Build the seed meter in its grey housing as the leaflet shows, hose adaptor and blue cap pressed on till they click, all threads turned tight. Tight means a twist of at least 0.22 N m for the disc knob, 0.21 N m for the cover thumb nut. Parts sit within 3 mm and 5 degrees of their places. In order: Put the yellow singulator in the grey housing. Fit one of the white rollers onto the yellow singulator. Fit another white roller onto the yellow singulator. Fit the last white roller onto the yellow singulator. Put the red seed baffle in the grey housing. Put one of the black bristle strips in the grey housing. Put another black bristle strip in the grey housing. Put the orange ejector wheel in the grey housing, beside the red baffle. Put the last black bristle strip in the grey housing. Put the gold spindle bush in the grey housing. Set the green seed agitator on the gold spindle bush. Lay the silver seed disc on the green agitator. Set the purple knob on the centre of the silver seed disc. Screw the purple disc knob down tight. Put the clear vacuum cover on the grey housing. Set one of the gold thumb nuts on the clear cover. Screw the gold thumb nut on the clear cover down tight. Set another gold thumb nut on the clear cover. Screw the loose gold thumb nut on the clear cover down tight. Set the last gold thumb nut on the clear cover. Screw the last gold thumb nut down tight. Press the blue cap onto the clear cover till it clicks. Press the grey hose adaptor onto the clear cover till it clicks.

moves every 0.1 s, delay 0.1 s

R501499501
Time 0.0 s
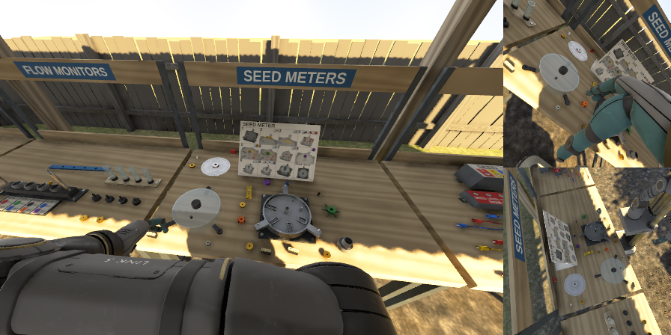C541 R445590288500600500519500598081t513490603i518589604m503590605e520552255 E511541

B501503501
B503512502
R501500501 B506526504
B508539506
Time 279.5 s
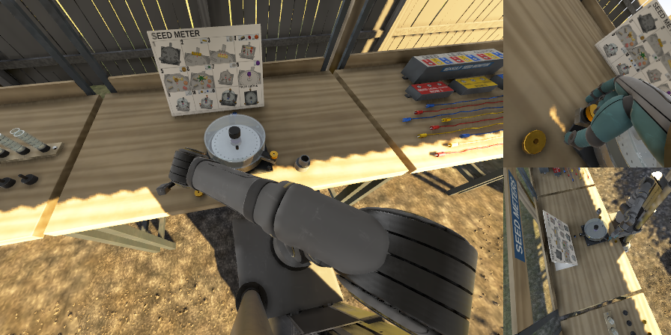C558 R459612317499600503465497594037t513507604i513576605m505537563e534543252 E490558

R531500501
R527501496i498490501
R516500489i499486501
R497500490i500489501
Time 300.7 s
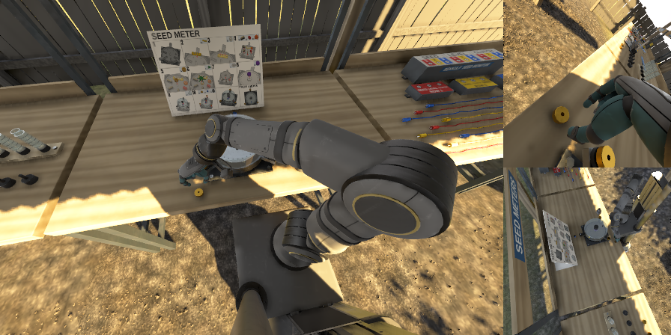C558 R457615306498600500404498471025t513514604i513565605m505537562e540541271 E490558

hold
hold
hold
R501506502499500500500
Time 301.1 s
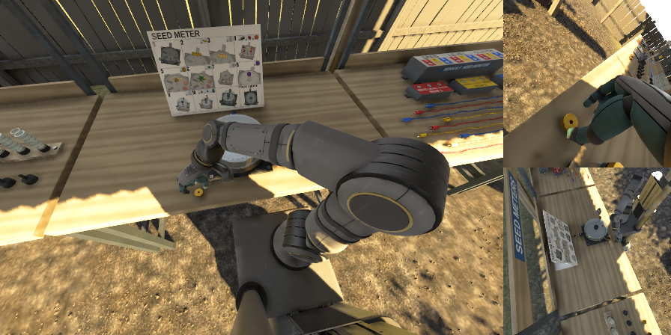C558 R457616304498600500406498466026t513513605i513565605m505537562e539541271 E490558

R501513503
R501518503
R501519502t500501500
R500515501t500506500i500495500
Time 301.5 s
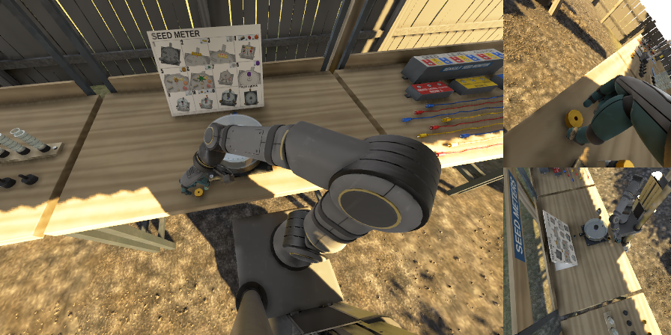C558 R457620305498600499406497466026t513513605i513565605m505537562e537541272 E490558

R500510501t500502500i500498500
Rt500506499i500495499
R501501500t500499500i500501500
hold
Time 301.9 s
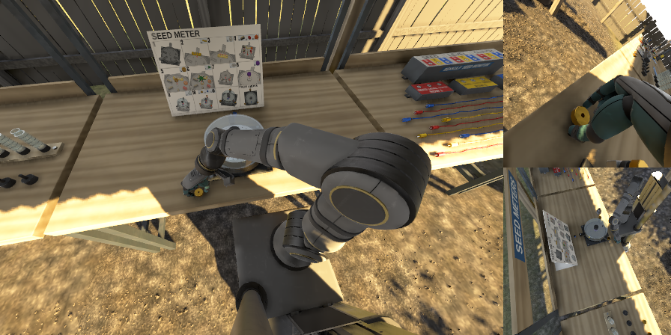C558 R457624305498600499406497466020t513517604i513562605m505537562e535541273 E490558

Rt500501500i500499500
Rt500505500i500496500
hold
Rt500505500i500496500
Rt500504500i500496500
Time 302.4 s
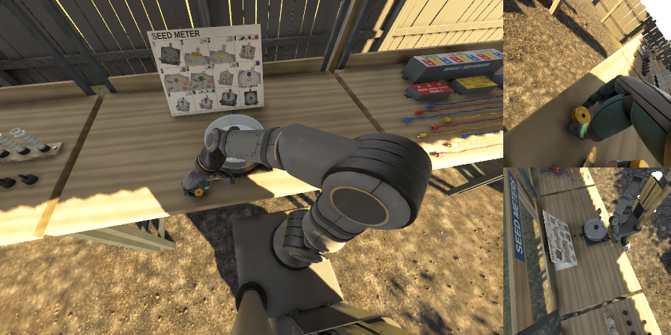C558 R457624305498600499406497466015t513520604i513559605m505537562e535541273 E490558

Rt500504500i500496500
Rt500501500i500499500
Rt501506498i501494498m500500499
Rt501511497i502489497m500500497
Rt501513496i502488496
Rt501513497i501488497m500500497
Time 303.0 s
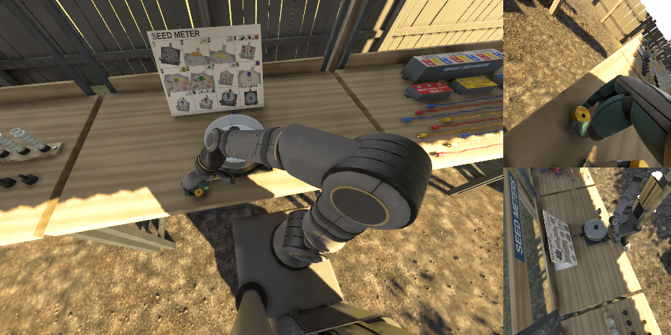C558 R457624305498600499406497466011t513523604i513557605m505537560e535541273 E490558

Rm500500497
hold
Rm500500497
hold
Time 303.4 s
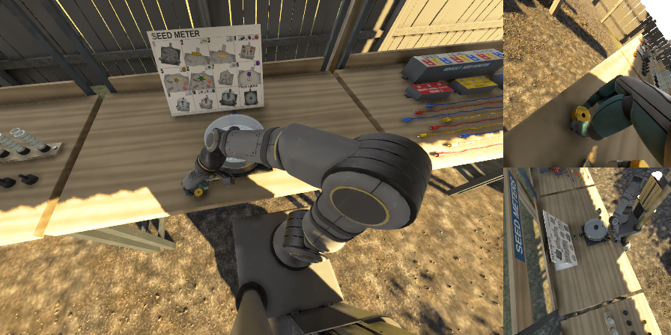C558 R457624305498600499406497466011t513523604i513557605m505537557e535541273 E490558

hold
R501493501m500500498
R501485502
R502469507
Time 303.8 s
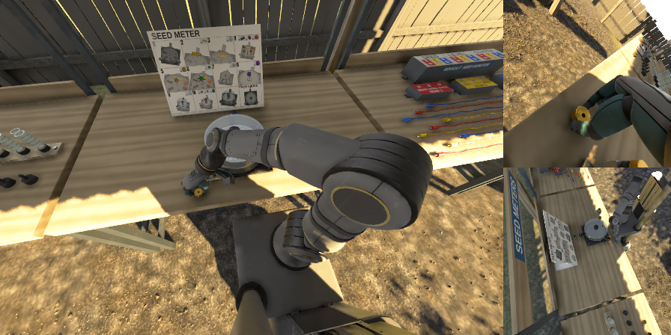C558 R457623305498600499406497466011t513523604i513557605m505537555e535541273 E490558

R505457515m500501498
R509447532500501500500
R514443549500502500500
R518441564
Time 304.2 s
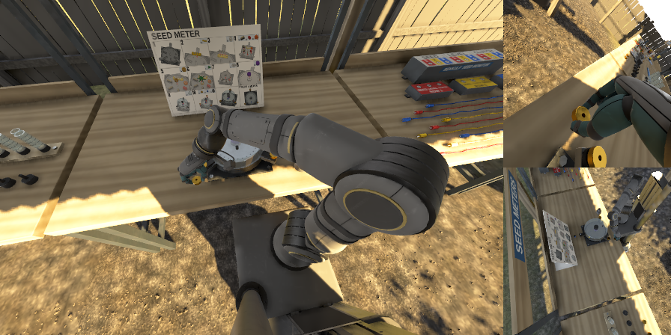C558 R459608311497600499406497466011t513523604i513557605m505538553e538541271 E490558

R520442571500502500500
R521449574500502500500
R521459574500503500500
R521476574500503500500e450517542
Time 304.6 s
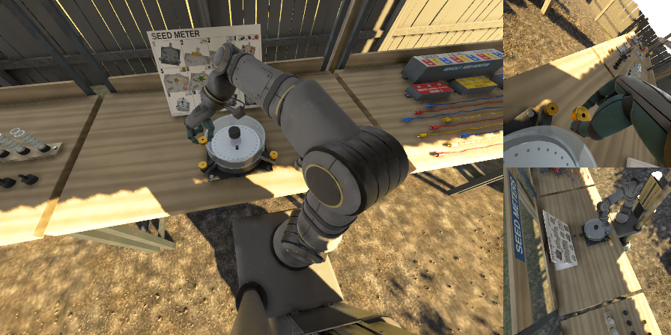C558 R466587338497600499405497469011t513523604i513557605m505538552e526542279 E490558

R521493575
R520514575500502500500
R521531575500502500500
R520545572500503500500
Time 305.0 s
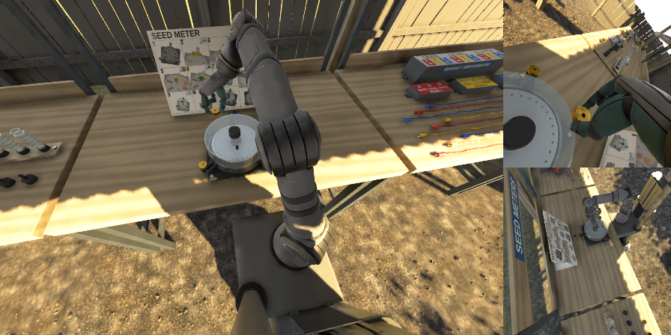C558 R474588363498600498404498472011t513523604i513557605m505538552e512552298 E490558

R519550566
R515543553
R511532537501501501500
R506517520501501501500t500512496i502487496
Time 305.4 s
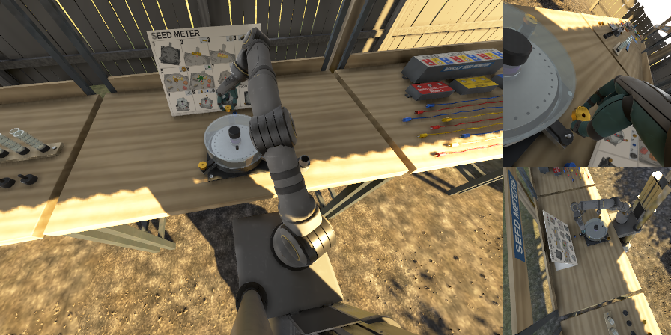C558 R479603382498600498404498473011t513523604i513557605m505538552e512567316 E490558

hold
hold
hold
hold
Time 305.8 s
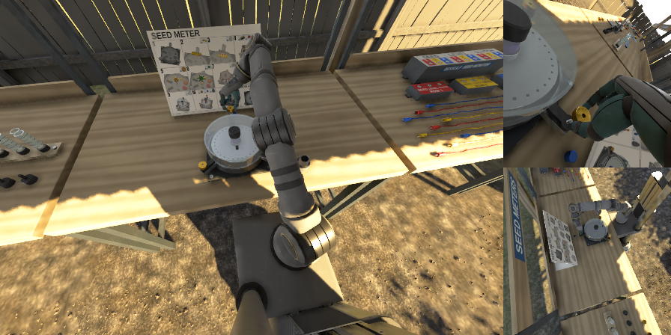C558 R480605385498600499404497474011t512523604i513556605m505538552e513568318 E490558

R500504500500500501500
R500507500500500502500
R500509500
R501506500
R501505500
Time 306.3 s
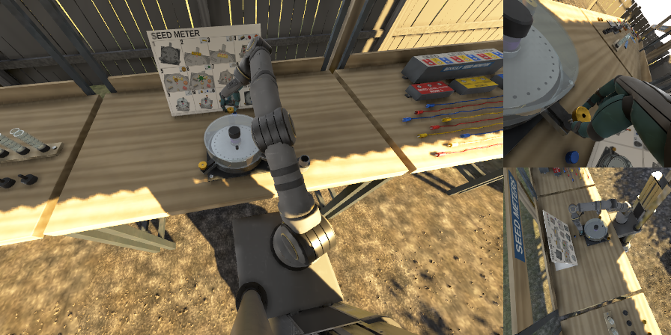C558 R479607385496600499404496474011t512523604i513556605m505538552e513568318 E490558

R501504500
R500505500
R500505500
R501505500
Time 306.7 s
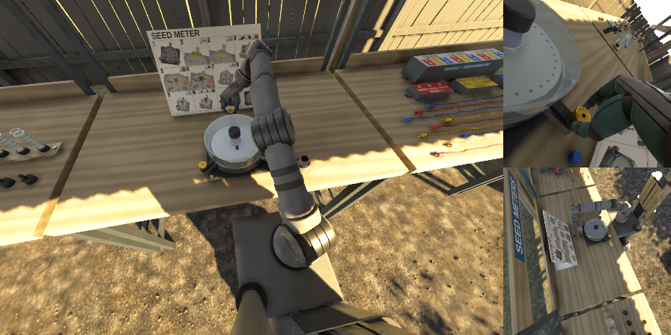C558 R480609385496600499404496474011t512523604i513556605m505538552e512568317 E490558

R501504500500503500500
R500502500500520500500e492482481
R500500499500538500500
R500499499500553500500
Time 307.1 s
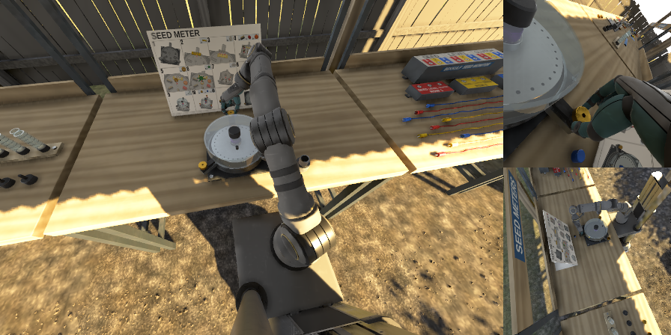C558 R479611385496600499402496479012t512523604i513556605m505538552e511566316 E490558

R500500499500554501500
R501500499500539501500
R501500500500521501500
hold
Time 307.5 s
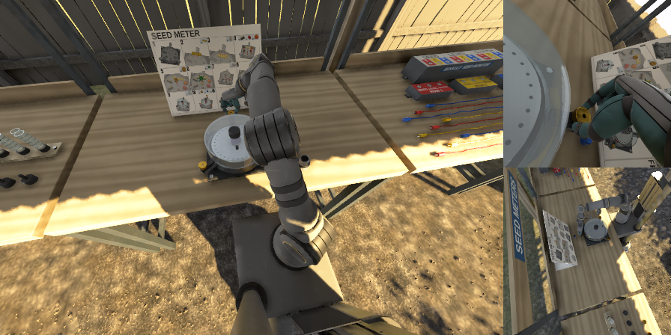C558 R479611385495600502408495540012t510523604i513556605m505538552e509553299 E490558

Rt504513497i502489497
hold
Rt503510498i501491498
Rt501503499i500497499
Rt499499500i499500500
Rt500498500i500501500
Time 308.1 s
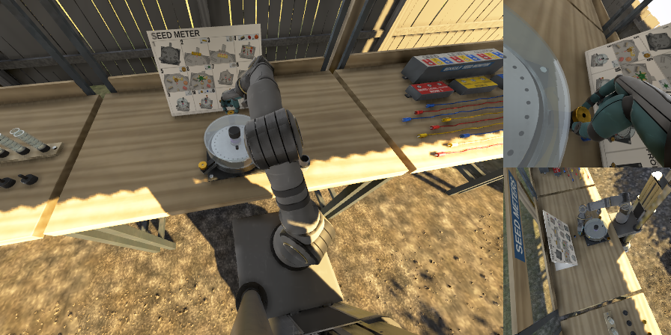C558 R479611385495600502410495542013t511522604i513557605m505538552e509553298 E490558

Rt500498500i500501500
Rt500498500i500502500
Rt500497500i500504500
Rt500497500i500503500
Rt501496500m500499504
Ri500501500m500499505
R500499500500498499500t502498500i500501500m500500506
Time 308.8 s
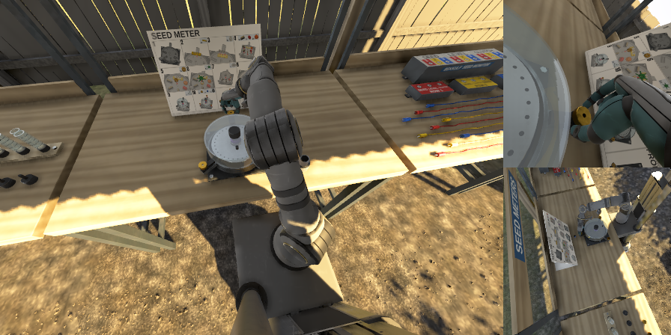C558 R479611385495600502410495542020t511517604i513561605m505537554e509553298 E490558

R500499501500490499500i500501500m500500505e496507509
R500499501500481498500m500500505
R501499502500474499500i500501500
R502500500499473499500t500496500i500504500
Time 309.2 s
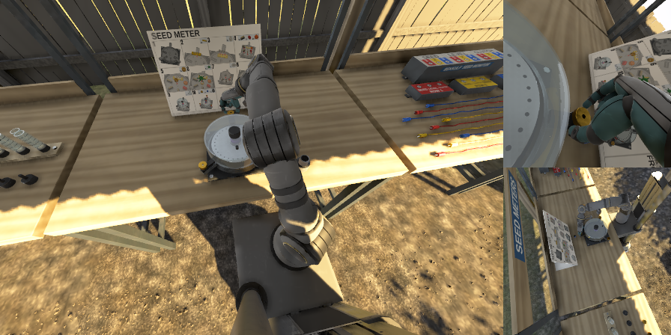C558 R479611385497600501406496534021t513516604i513562605m505537560e509555301 E490558

R504500494499480500500t500491500i500509500
R506500487
R510500484
R514500487
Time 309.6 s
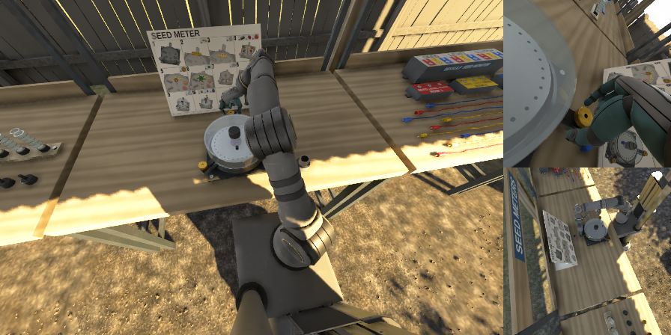C558 R480611383497600500400497509031t513509604i513570605m505537562e510558306 E490558

R516500501
R515500515
R514500526
R515500529
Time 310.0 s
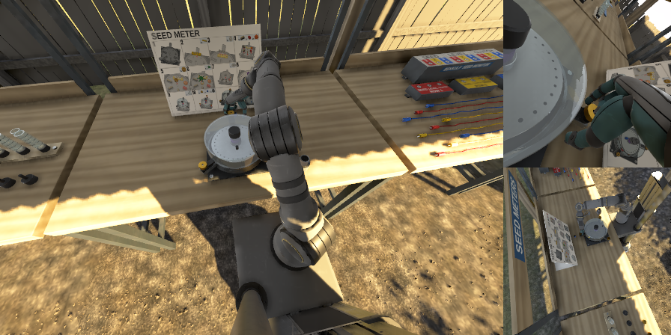C558 R485611382497600500400497508035t513507604i513573605m505537562e511557305 E490558

R518501522i498494501
R518501510i498488501
R509500493i499489501
R498499481i500497500e495486481
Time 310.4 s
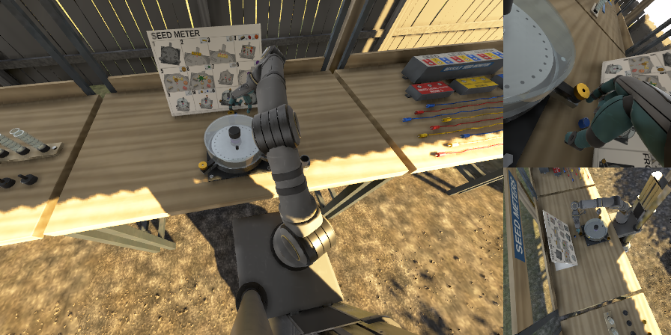C558 R489612389497600500400497508036t513507604i512573605m505537562e513562312 E490558

R490499473i500501500
R486500470i502505500
R481501477i502511500
R481501491i501515500
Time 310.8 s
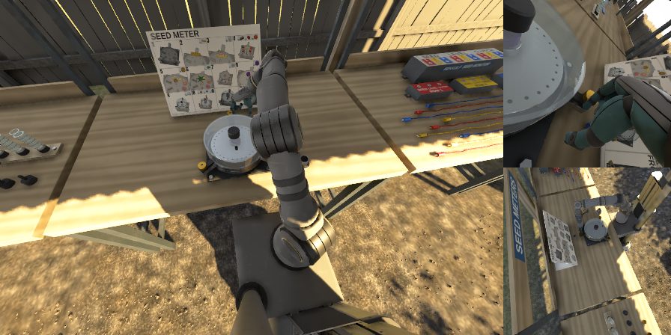C558 R488611382497600500400497509029t513507604i512560605m505537562e511556305 E490558

R492501509i500510500
R503499520i499501500
R511500527
R513500528i500496500
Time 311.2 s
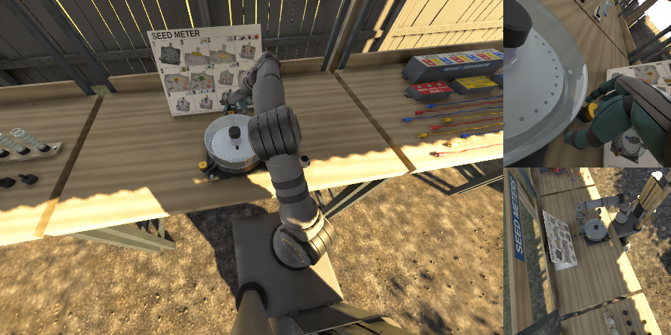C558 R485611382497600500400497509036t513507604i513575605m505537562e511557305 E490558

R518501521i498492500
R518500509i499489501
R510500492i500490501
R498499481i500498500
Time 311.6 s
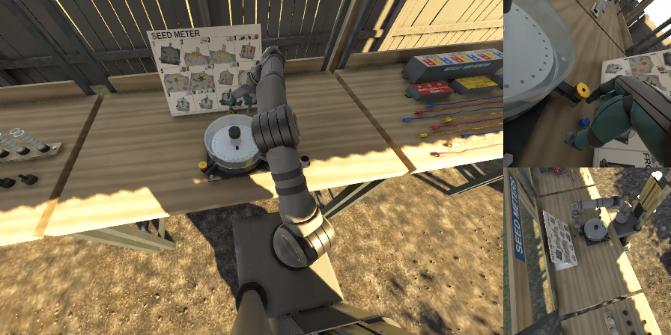C558 R490612389497600500400497508035t513507604i512572605m505537562e513562312 E490558

R490500473i500501500e493482474
R486500471i502505500
R481500476i501512501
R481501491i501516501
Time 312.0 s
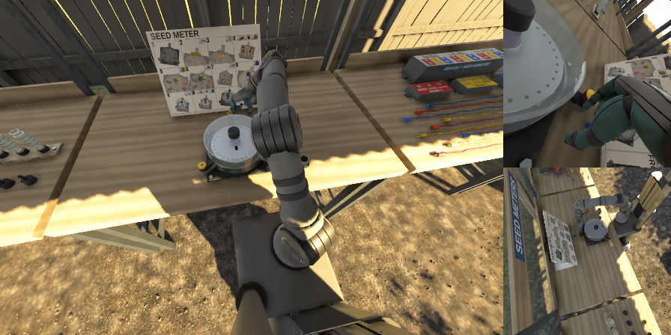C558 R488611381497600500400497509030t513507604i513562605m505537562e511555303 E490558

R491501508i500512500
R503500520i500501499
R511500527i500497500
R514500528
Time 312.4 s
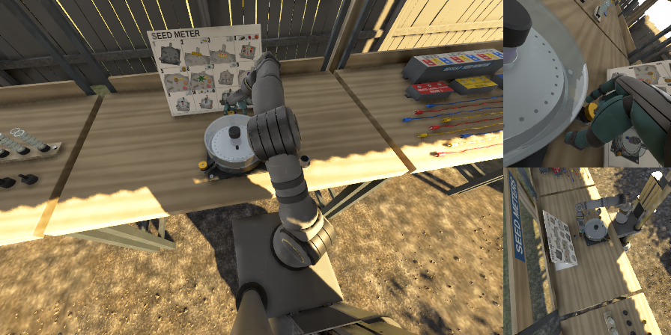C558 R485612382497600500400497509036t513507604i513575605m505537562e511557305 E490558

R517500521i498492500
R519500509i498489501
R510500492i499490500
R498499480i500498500
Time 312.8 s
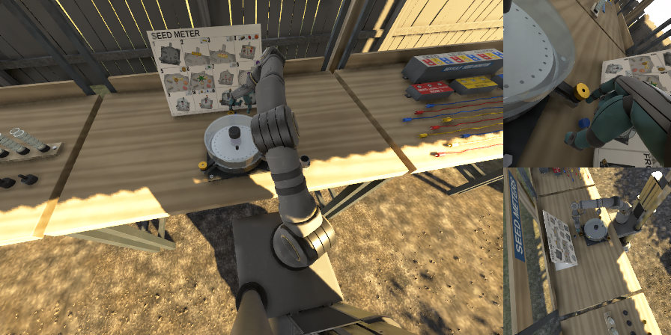C558 R490612389497600500400497508035t513507604i512571605m505537562e513561311 E490558

R490499473i501501500
R486500470i502505500
R481501477i501511501
R480501489i501515501
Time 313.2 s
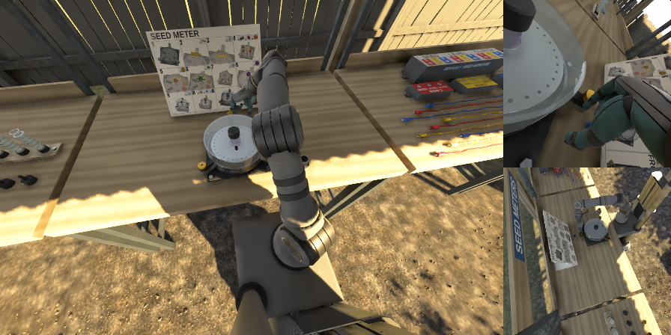C558 R488611382497600500401497509029t513507604i513560605m505537562e512556305 E490558

R487500499i500511500
Ri500501500
hold
Ri500496500
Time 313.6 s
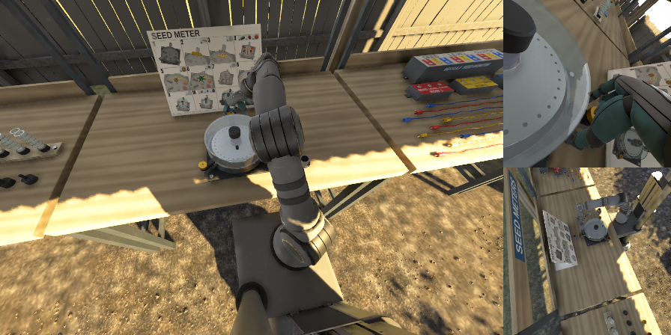C558 R484612379497600500400497509036t513507604i513574606m505537562e511555303 E490558

hold
R501500501
R505500510e496507508
R509500520
R513500527
